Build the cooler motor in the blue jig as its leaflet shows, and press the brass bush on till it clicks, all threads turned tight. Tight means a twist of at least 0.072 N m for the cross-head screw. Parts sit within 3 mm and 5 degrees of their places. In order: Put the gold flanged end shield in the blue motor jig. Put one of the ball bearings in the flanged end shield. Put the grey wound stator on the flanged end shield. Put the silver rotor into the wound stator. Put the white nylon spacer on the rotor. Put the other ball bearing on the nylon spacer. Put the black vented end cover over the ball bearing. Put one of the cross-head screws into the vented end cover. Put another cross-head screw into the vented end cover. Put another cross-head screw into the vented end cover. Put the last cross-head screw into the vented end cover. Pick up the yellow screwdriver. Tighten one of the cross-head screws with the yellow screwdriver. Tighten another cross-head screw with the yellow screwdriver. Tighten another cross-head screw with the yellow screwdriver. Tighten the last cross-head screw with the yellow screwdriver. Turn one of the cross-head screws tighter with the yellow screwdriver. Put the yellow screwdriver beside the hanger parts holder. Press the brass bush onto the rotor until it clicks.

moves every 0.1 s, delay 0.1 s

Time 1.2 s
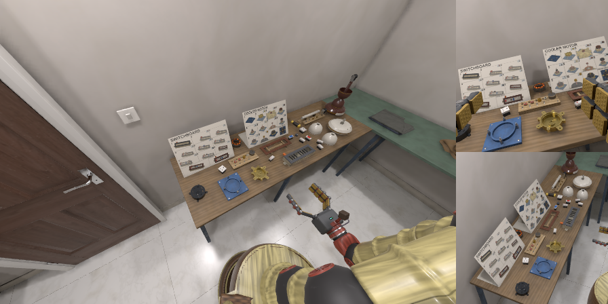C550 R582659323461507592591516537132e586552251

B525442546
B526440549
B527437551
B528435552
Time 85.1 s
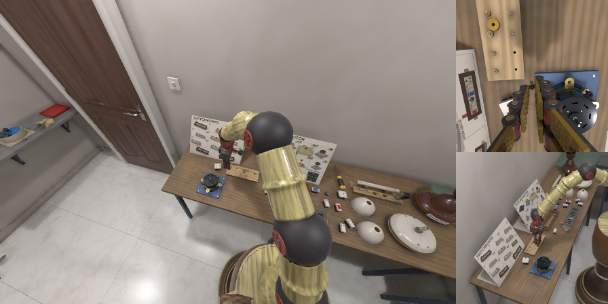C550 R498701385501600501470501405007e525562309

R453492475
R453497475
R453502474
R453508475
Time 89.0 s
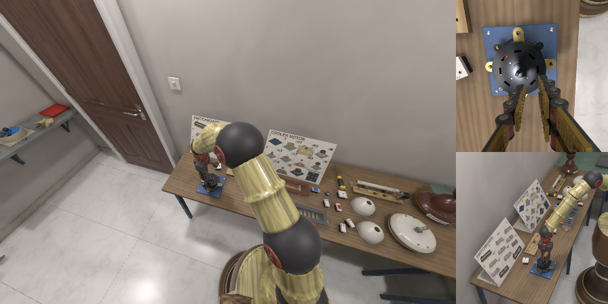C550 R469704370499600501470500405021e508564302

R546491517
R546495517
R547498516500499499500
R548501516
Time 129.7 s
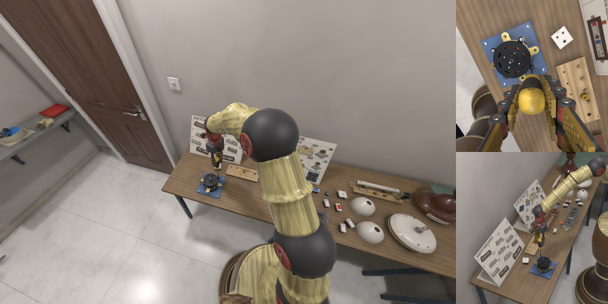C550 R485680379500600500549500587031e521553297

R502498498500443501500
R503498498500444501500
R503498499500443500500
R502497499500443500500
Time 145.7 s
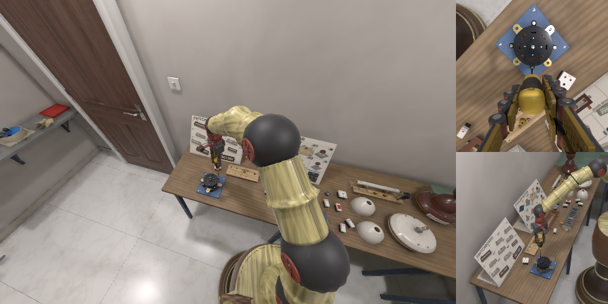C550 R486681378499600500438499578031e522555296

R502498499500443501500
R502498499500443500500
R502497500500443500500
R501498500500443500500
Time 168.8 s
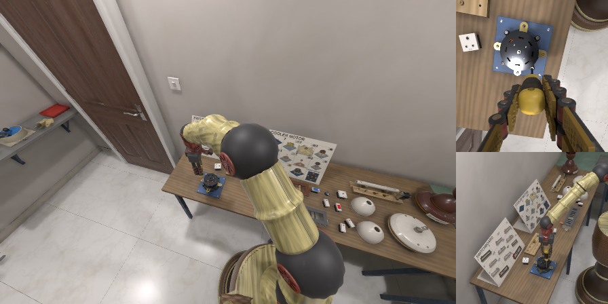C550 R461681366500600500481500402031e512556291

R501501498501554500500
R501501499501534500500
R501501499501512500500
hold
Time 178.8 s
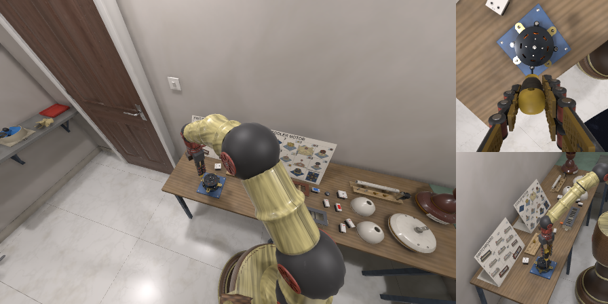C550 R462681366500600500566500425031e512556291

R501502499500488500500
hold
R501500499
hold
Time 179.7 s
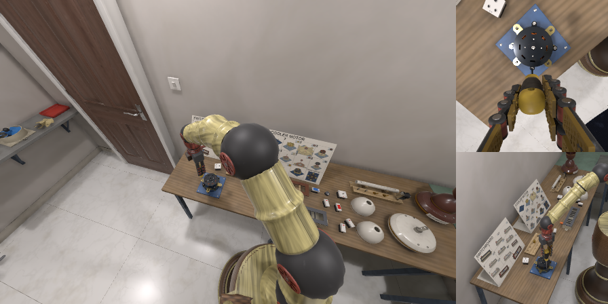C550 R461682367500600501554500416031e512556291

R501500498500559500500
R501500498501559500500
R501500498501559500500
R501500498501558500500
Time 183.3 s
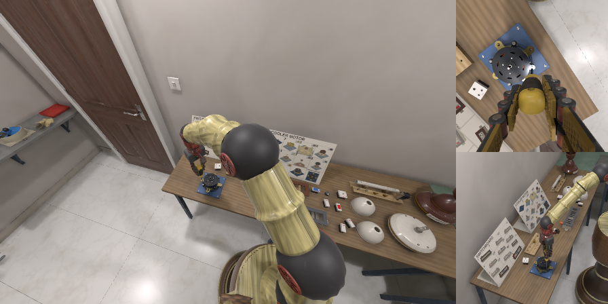C550 R461681366500600500429500429031e512556291

R501497499500443500500
R501498500500443501500
R501498500500443501500
R502498500500443501500
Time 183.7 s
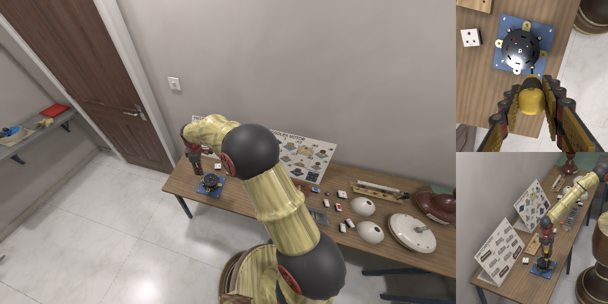C550 R462681366500600500509500400031e512556291

R501498500501443500500
R501498499501447500500
R501500499500467500500
R501502499
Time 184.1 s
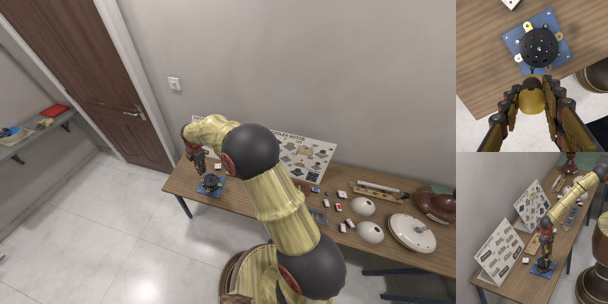C550 R462681366500600501577501437031e512556291

hold
R501500499
hold
Re496497506
hold
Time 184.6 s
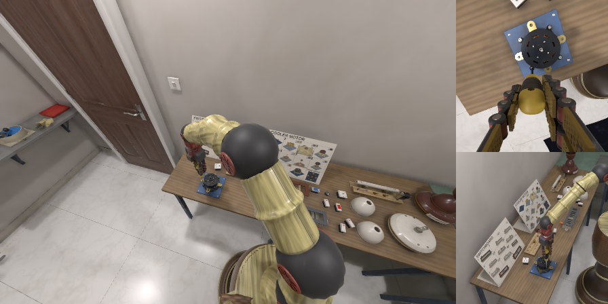C550 R461682367500600500580500440031e512557291

hold
R501500498501522500500
R502500498501545500500
R502500498501553500500
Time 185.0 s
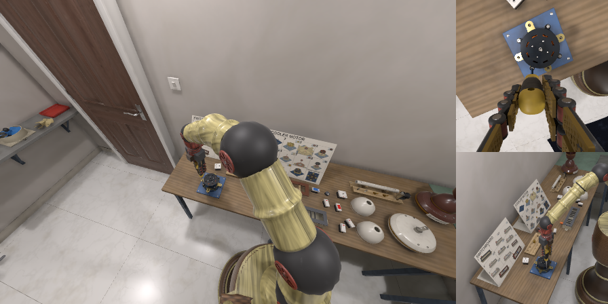C550 R461682367500600500571500430031e511556292

R501500498500554500500
R501500498500554500500
R501500498501554500500
R501500498501554500500
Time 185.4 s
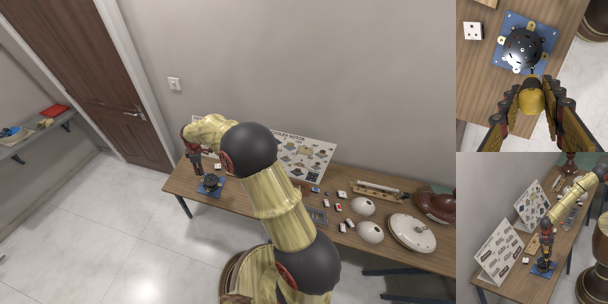C550 R461682366500600500499500400031e511556292

R501500498501554500500
R500500498501554500500
R500500499501554500500
R500500499501554500500
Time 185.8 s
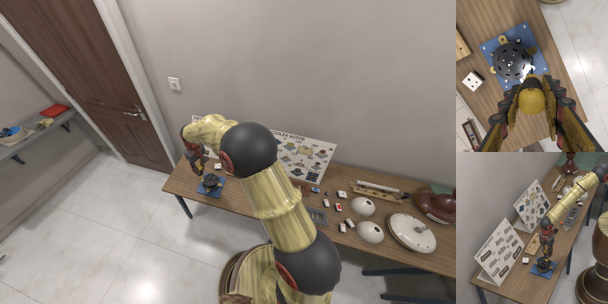C550 R461682366501600500427500431031e511556292

R501500499501552500500
R501500499501538500500
R501500499501523500500
R501500499501513500500
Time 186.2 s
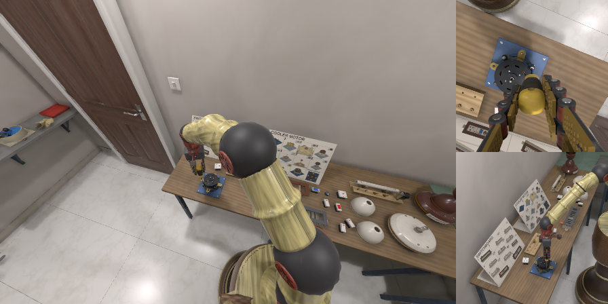C550 R461682366501600499400500493031e511556292

R501500499501509500500
hold
hold
R501497499501498500500
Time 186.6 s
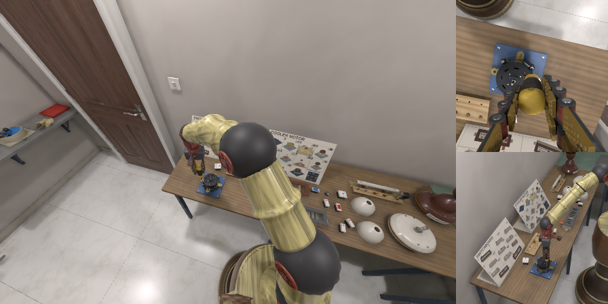C550 R461682366500600499400501504031e511556292

R501493499501495500500
R501480499501496500500
R502469499501497500500
R502475498500492500500
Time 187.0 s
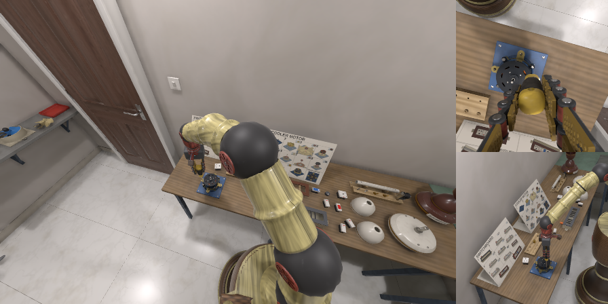C550 R461679366501600500400501500031e512555290

R502488500500483500500
R502494504500469500500
R503494508500457500500
R505494509500451500500
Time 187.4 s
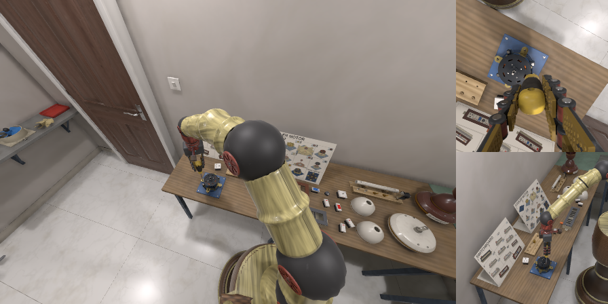C550 R461672367500600500404501472031e513553289

R506495509500448500500
R506495510500447501500
R505496511500446501500
R505497511500446500500
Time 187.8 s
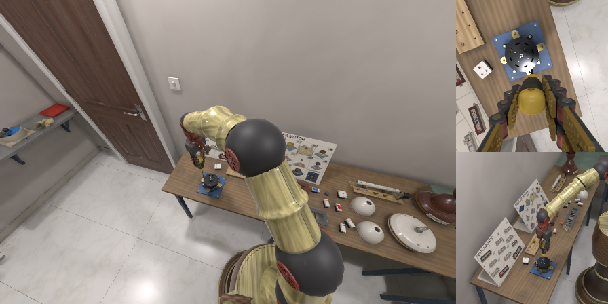C550 R463670371500600500451500413031e514553291

R504498511501446500500
R503498511501446500500
R504498510500447500500
R504498511500447500500
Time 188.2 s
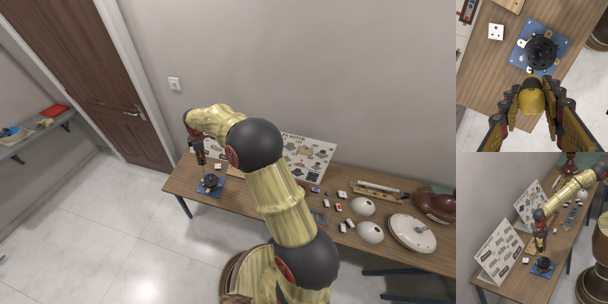C550 R465670376500600500521500402031e514555294

R504499511500446501500
R504501510500446501500
R503501510501447501500
R503502508501450500500
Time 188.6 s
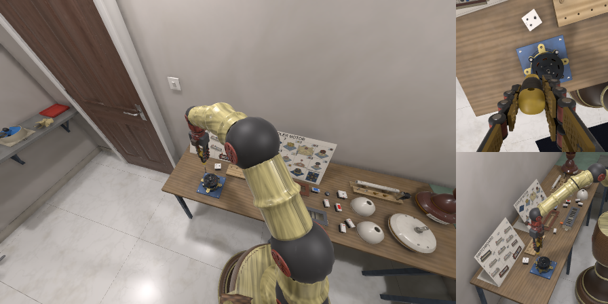C550 R466671382500600500590500457031e514558297

R502503506500455500500
R501503504500467500500
R501505501500480500500
R502510499501491500500
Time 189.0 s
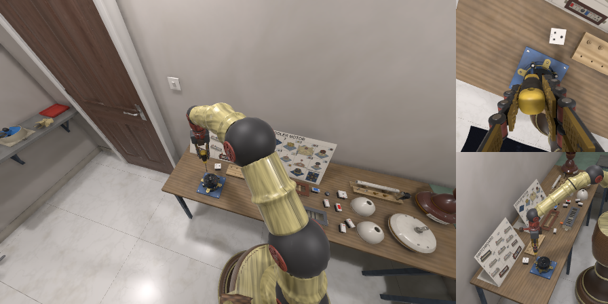C550 R467673385500600500598500521031e513560300

R501513498
R501509498500500501500
R501503498
Re496501508
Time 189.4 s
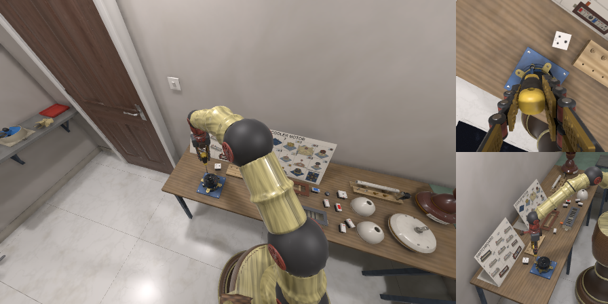C550 R467678385500600500596500529031e513562301

hold
R501498499
hold
hold
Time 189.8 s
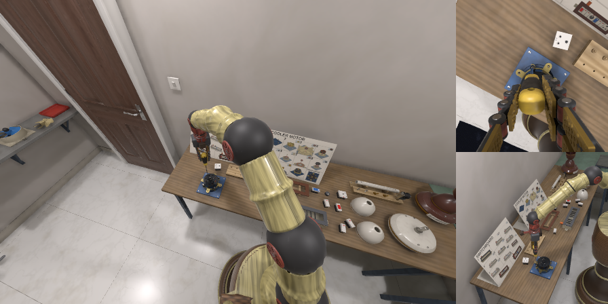C550 R467679385499600500596501529031e513561302

R502500498
R503503498
R503504498
R502504498
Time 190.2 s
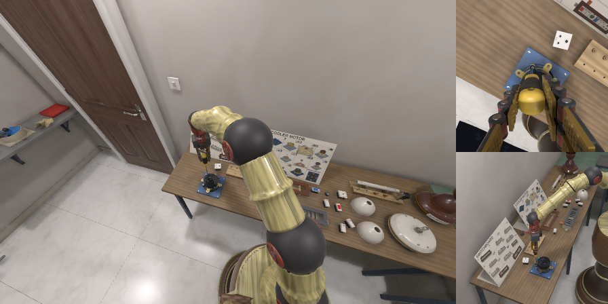C550 R467679385500600500596500529031e513561302

hold
hold
R501501499500523500500
R502502499500546500500
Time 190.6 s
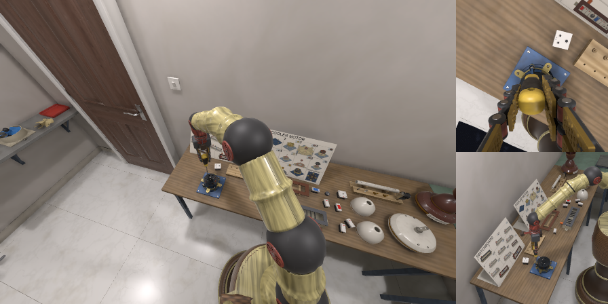C550 R467681385499600500596500529031e512562302

R502502499500554500500
R502502498500555500500
R501501498501556499500
R501501498501556499500
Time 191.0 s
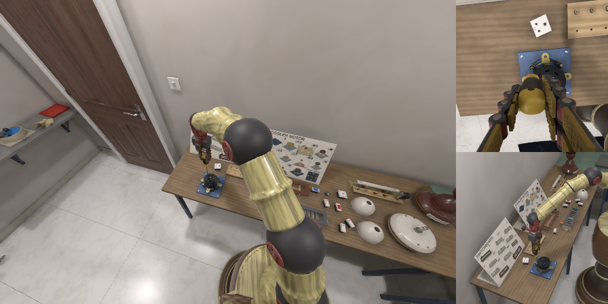C550 R467681385500600500590500455031e512562303

R501501499500556500500
R502501499500555500500
R502501498501555500500
R502501498501556500500
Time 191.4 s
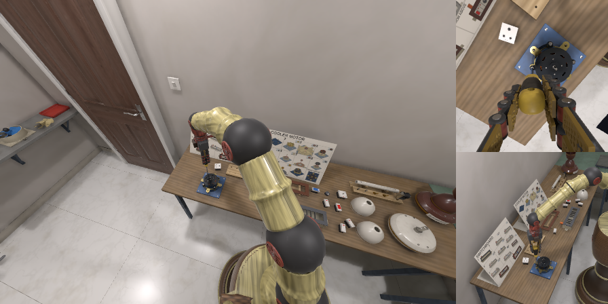C550 R467681385501600500527499404031e512562303

R501501498501556500500
R501501498501555499500
R501501498501555499500
R501501498501556500500
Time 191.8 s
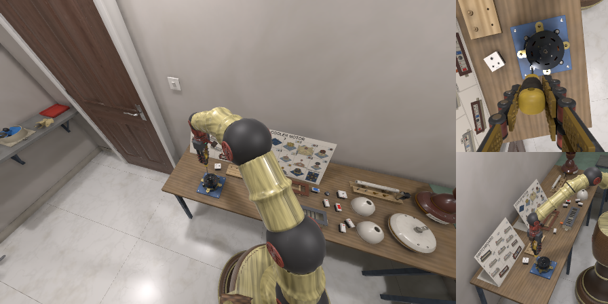C550 R467681385501600499446500416031e512562303

R501501499501556500500
R501501499501555499500
R501501499501555499500
R501501498502556499500
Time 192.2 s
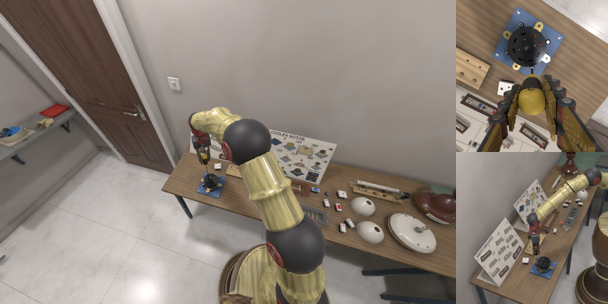C550 R467681385501600499401500484031e512563303

R502501498502556499500
R502501499501555499500
R502501499501555499500
R501501499501556499500
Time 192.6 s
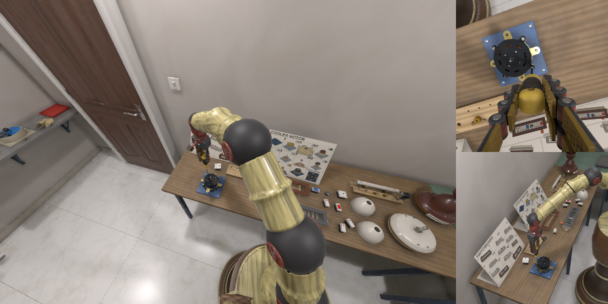C550 R467681385500600499422501562031e512563303

R501501499501556499500
R502501499501555499500
R502501499501555499500
R502501499501556499500
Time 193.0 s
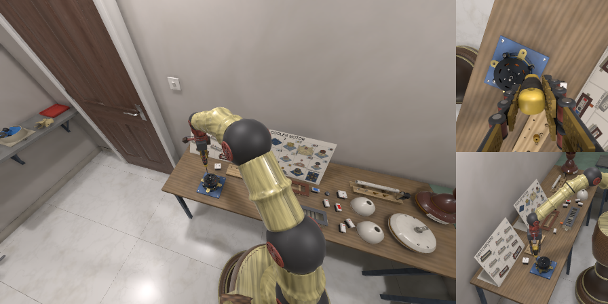C550 R467681385500600499494501600031e512563303

R502501499500556499500
R502501499500551499500
R502501499500532499500
hold
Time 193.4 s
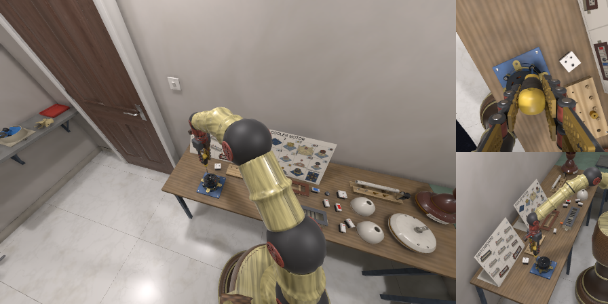C550 R467681385499600499569501573031e512563303

hold
hold
R502498498501497500500
R502496498501489500500
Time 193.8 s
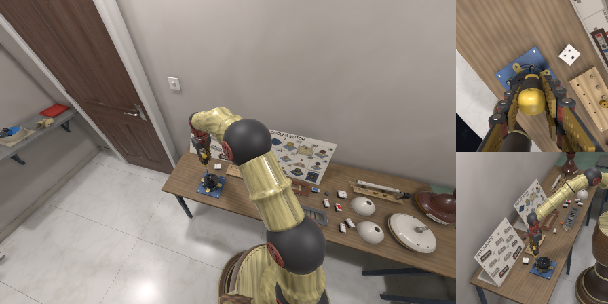C550 R467681386500600499575501566031e512563303

R501495498500471500500
R501496498500453500500
R501497498500445500500
R501498498500443500500
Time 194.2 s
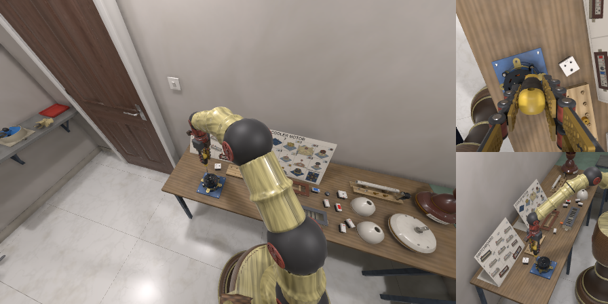C550 R467681385500600499542501591031e513562302

R501498498500443500500
R501498498500444500500
R502498498500443500500
R502498498500443500500
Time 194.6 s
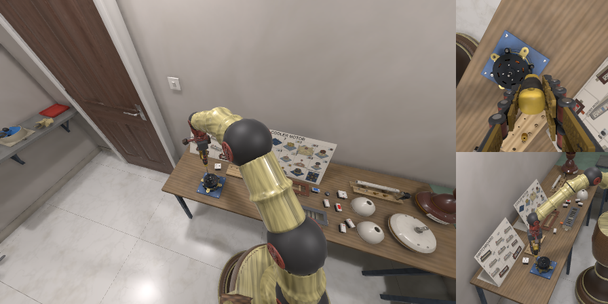C550 R467681385500600499459501591031e512562302

R502498498500443500500
R502498498500443500500
R501498499500443500500
R501498499500443500500
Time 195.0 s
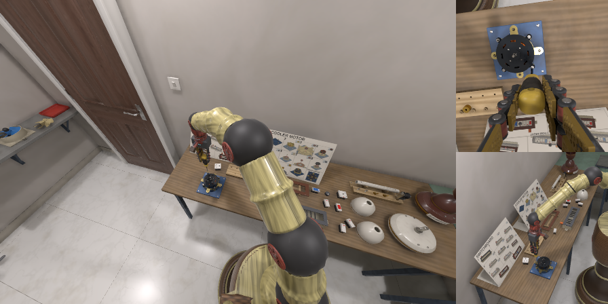C550 R467681384500600500404500527031e513562302

R501498499500443500500
R502498499500444500500
R502498499500444500500
R502498500500443500500
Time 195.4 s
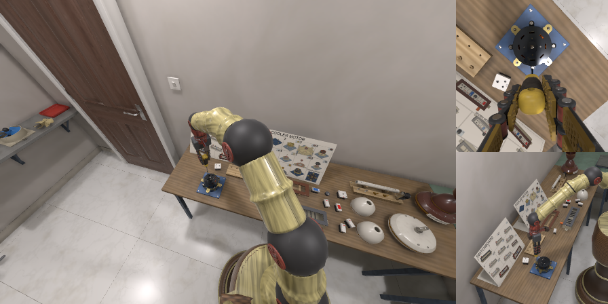C550 R468681384501600500417501444031e513562302

R501498500500443500500
R501498500500443500500
R501498499500443500500
R501497499501443501500
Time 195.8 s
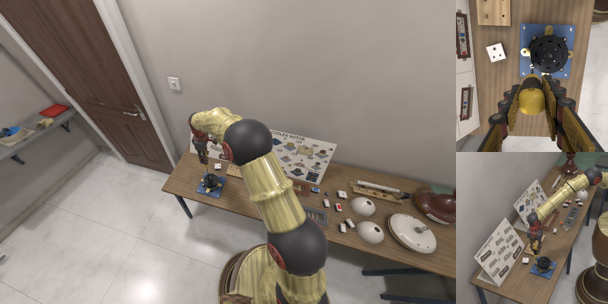C550 R468681385501600500489500401031e512562302

R501497499500443501500
R501498500500447500500
R501501499500468500500
R500502499500489500500
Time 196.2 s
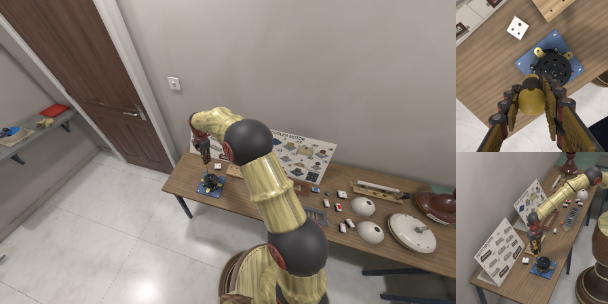C550 R468681385500600500567500426031e513562302

R501502499
Re497501506
hold
hold
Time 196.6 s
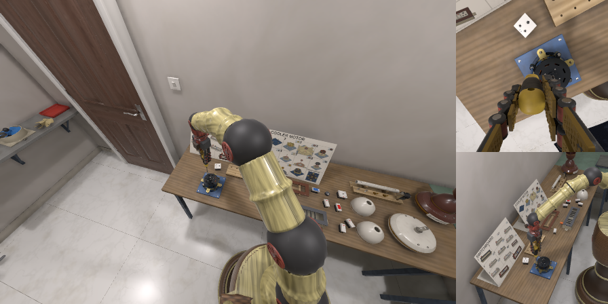C550 R467681385500600500574500433031e512562303

R502501498501525500500
R502501498501549500500
R502501498501558500500
R501501499501558500500
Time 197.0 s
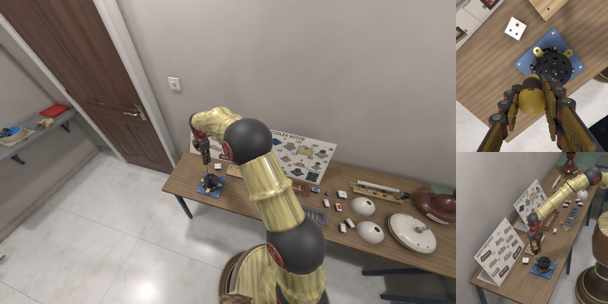C550 R468681385500600500546500411031e512562303

R501501499501559500500
R501501499501559499500
R501501499501559500500
R501501498502559500500
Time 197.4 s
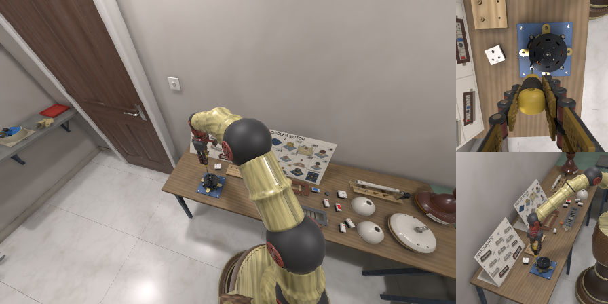C550 R467681385501600499461500408031e512562303

R501501498502559499500
R501501499502558499500
R501501499501558499500
R502501499502559500500
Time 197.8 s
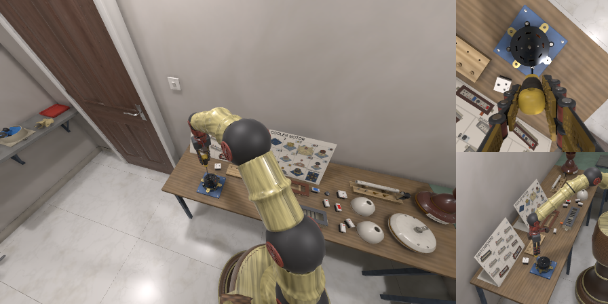C550 R467681385501600499404501471031e512563303

R502501499502559499500
R502501499501559499500
R501501499501559499500
R501501498501559499500
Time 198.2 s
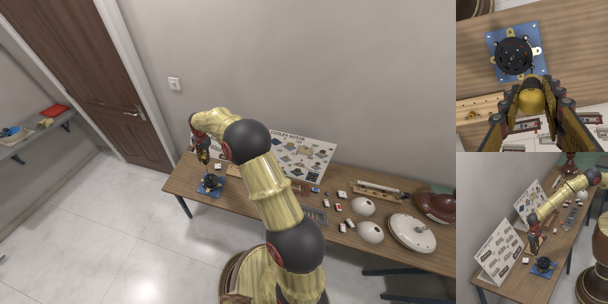C550 R467681385500600499417501555031e512563303

R501501498501559499500
R502501499501559499500
R502501499501559499500
R502501499501559499500
